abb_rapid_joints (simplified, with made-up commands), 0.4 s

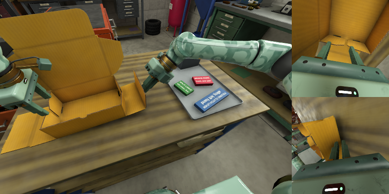R joints 105 50 -92 104 137 -65 58, 532 -105 48, -4 67 -74, 5 -74 -67, 10. L joints 107 53 -78 113 129 -120 14, 523 244 82, 12 1 -99, -99 -5 -12, 58. Torso joints 172. Base. Head -16 50. Camera 219 -22 378, 62 -18 -77, -27 -96 0
T_ROB_R: MoveAbsJ [105.1,49.6,-92.3,103.7,136.5,-65.0,57.6], v10, fine, tool0;
T_ROB_R: g_MoveTo 10.1;
T_ROB_L: MoveAbsJ [106.8,53.3,-78.4,113.2,129.4,-120.5,13.6], v10, fine, tool0;
T_ROB_L: g_MoveTo 58.4;
Set_torso [171.7];
Set_base [0.0,0.0,0.0];
Set_head [-16.0,49.9];

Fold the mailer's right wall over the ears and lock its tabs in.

T_ROB_R: MoveAbsJ [104.6,48.5,-91.0,103.4,140.5,-60.8,54.3], v80, fine, tool0;
T_ROB_R: g_MoveTo 45.4;
T_ROB_L: MoveAbsJ [105.3,53.3,-78.5,113.2,127.6,-119.5,13.1], v20, fine, tool0;
T_ROB_L: g_MoveTo 58.6;
Set_base [-0.1,-0.1,0.0];
Set_head [-15.8,50.0];
